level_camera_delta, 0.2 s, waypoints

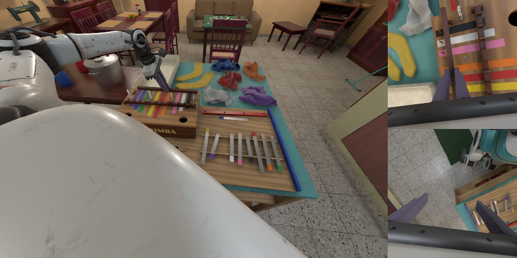R 394 85 -115, 0 100 0, -74 0 67, 128. L -149 414 610, 27 95 17, -10 20 -98, 13. Base. Head 42 52. Camera 581, 0 78 62, 100 0 0

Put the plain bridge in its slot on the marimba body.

R500500500 L473510503501499501487 E499500
